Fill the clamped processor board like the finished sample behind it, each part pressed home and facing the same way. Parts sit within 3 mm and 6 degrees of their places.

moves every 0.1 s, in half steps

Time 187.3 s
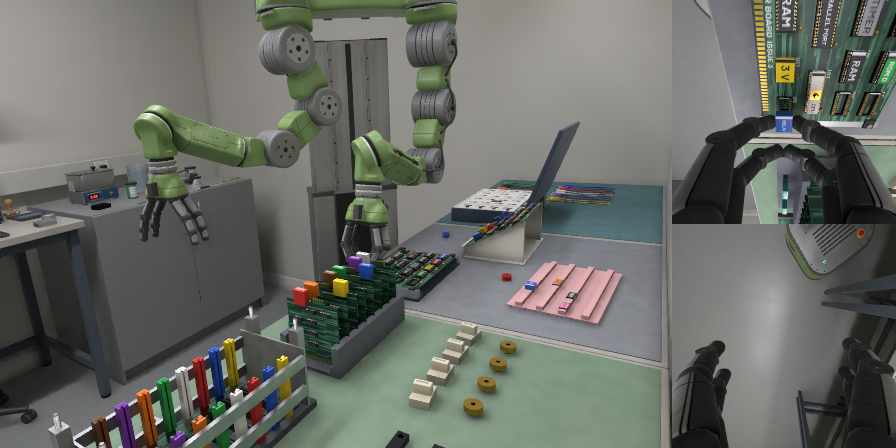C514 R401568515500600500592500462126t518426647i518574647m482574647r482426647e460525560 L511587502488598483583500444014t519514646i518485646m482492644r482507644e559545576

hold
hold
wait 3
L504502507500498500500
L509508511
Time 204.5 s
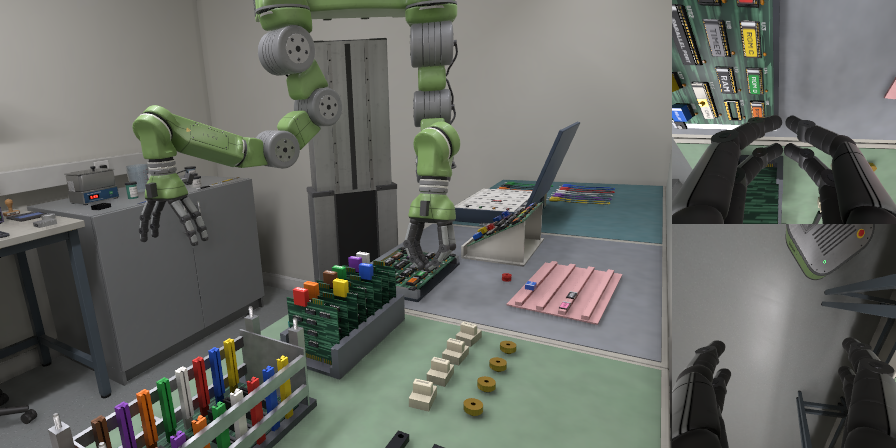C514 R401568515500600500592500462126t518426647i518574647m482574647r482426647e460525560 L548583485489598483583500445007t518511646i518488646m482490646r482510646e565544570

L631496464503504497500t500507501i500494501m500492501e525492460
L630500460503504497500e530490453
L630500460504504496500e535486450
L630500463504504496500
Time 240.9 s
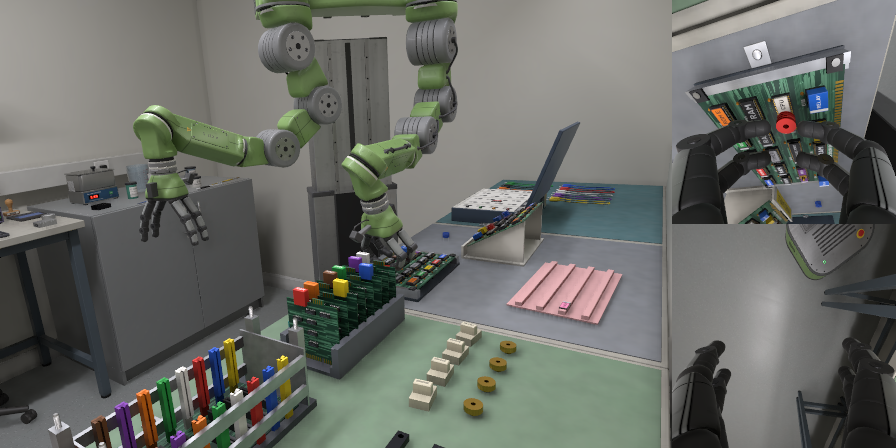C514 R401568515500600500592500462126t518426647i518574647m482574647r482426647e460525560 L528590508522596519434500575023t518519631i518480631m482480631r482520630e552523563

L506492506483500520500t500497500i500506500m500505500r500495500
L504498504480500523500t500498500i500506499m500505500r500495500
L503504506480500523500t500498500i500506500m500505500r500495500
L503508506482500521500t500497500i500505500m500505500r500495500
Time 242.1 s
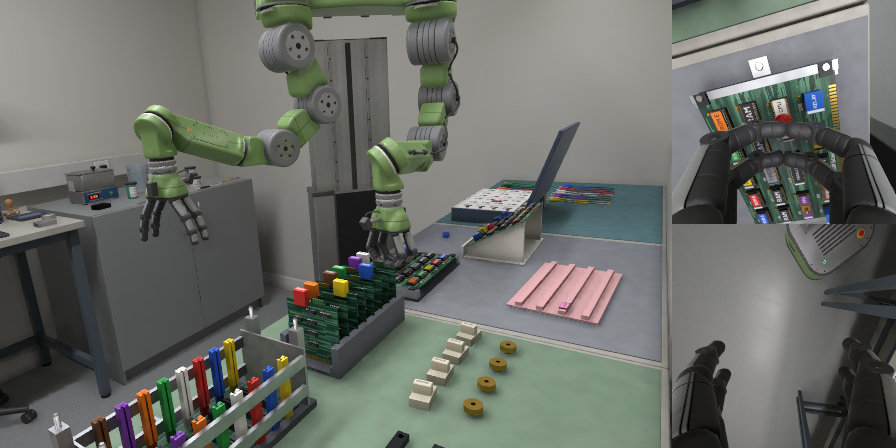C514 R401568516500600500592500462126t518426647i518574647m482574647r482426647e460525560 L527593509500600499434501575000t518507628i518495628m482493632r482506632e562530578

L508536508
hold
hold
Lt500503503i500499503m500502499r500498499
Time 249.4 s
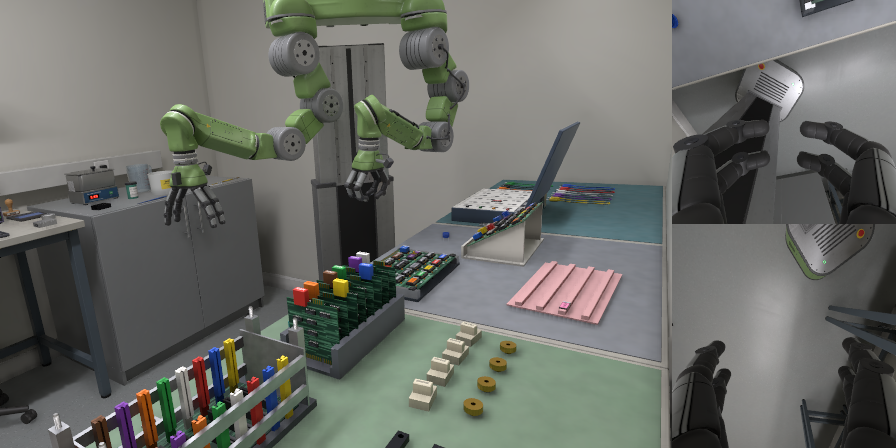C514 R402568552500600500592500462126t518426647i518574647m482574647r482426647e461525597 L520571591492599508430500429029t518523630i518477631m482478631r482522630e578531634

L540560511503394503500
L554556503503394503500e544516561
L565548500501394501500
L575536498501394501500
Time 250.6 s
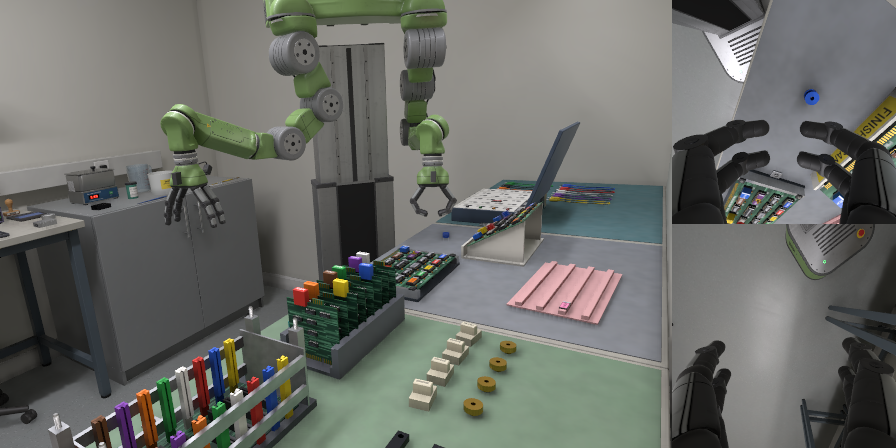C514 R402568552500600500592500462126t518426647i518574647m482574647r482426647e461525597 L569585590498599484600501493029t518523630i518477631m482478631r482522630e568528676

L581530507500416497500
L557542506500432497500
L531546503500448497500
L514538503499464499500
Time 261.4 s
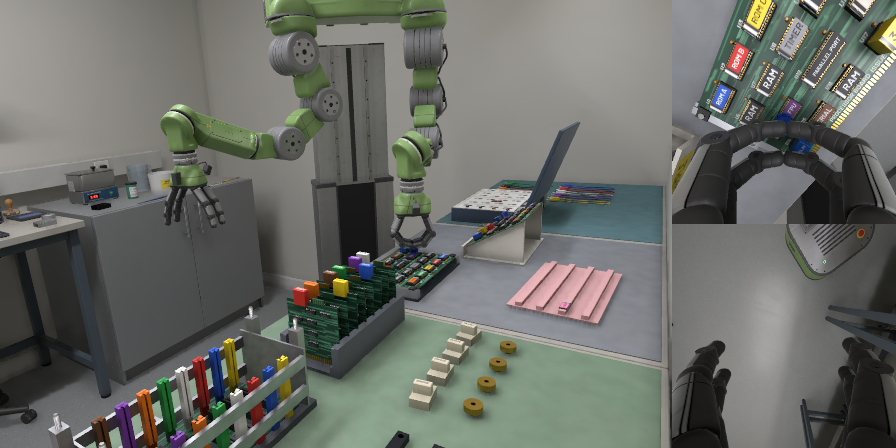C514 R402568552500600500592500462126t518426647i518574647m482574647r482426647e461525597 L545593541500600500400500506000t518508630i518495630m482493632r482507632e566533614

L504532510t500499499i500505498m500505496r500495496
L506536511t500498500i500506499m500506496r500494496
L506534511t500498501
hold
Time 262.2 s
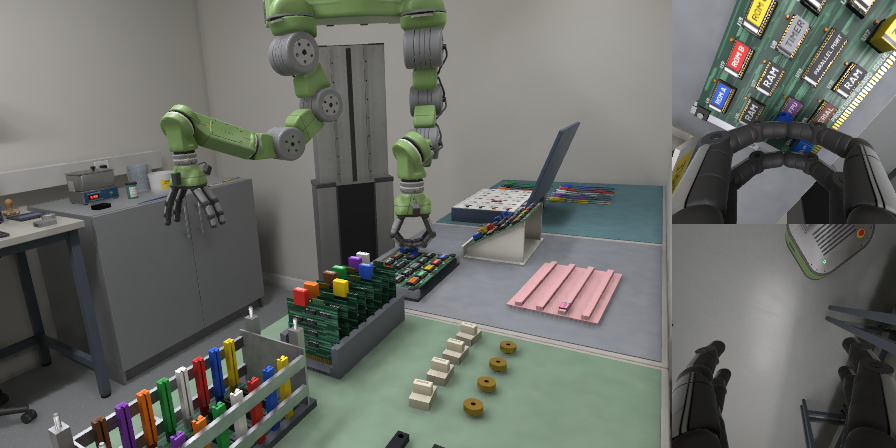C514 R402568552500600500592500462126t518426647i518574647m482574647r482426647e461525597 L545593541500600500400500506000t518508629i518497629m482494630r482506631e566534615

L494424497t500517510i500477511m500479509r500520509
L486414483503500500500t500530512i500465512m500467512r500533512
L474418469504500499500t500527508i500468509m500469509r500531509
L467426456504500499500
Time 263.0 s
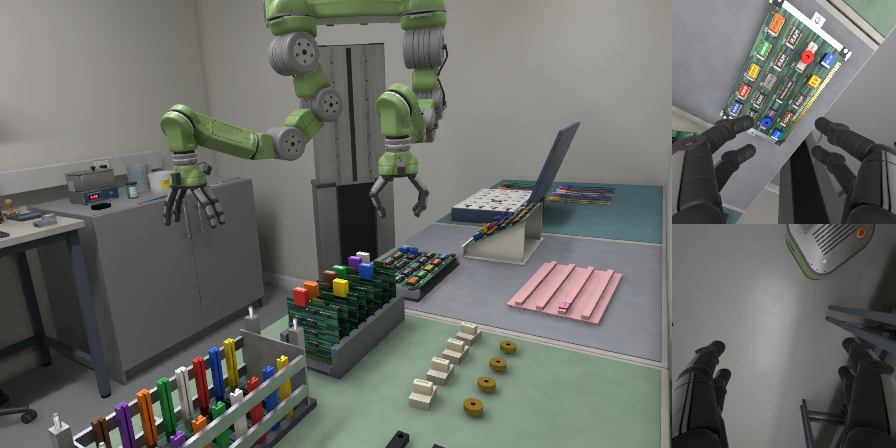C514 R402568552500600500592500462126t518426647i518574647m482574647r482426647e461525597 L534563527501600506400500506065t519541642i518459643m482459643r482541643e558517595

Re500502500 L480462475e486460463
L491480489
hold
L503500503
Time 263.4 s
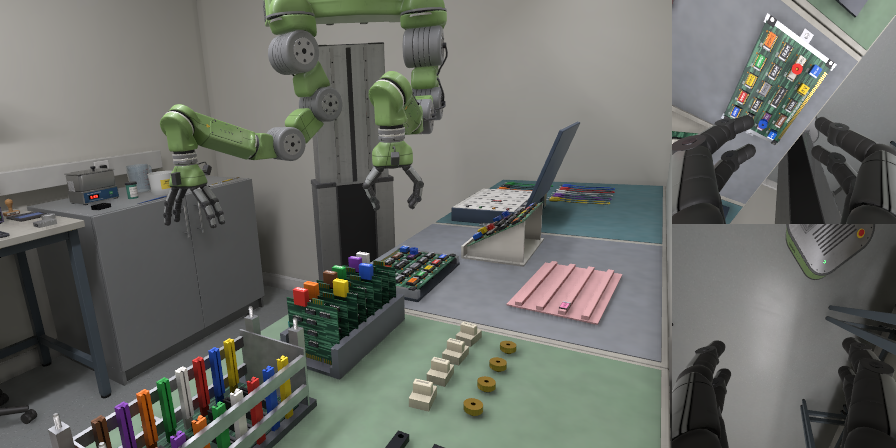C514 R402568552500600500592500462126t518426647i518574647m482574647r482426647e461525597 L531558523501600507400500506065t519541642i518459643m482459643r482541643e556512590

hold
hold
hold
hold
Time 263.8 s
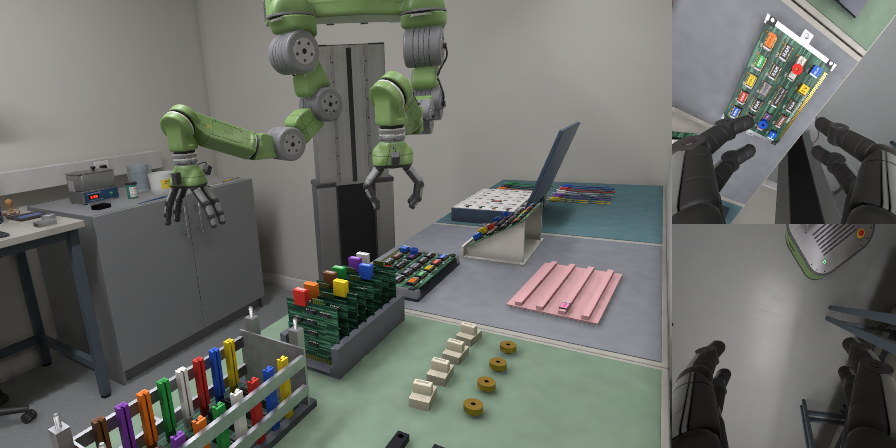C514 R402568552500600500592500462126t518426647i518574647m482574647r482426647e461525597 L531558523501600506400500506065t519541642i518459643m482459643r482541643e556512590

hold
hold
hold
hold
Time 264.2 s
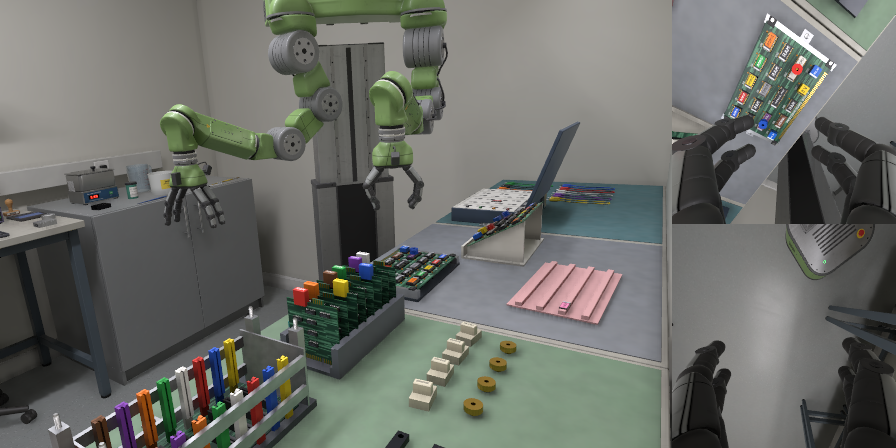C514 R402568552500600500592500462126t518426647i518574647m482574647r482426647e461525597 L531558523501600506400500506065t519541642i518459643m482459643r482541643e556512590

done
